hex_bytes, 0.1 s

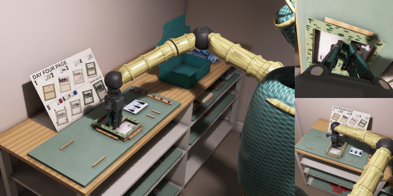R -130 989 1405, 0 100 0, -82 0 57, 20. Camera 1044, 1 52 86, 100 -3 0

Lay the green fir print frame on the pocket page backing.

8037FC835800800800E58
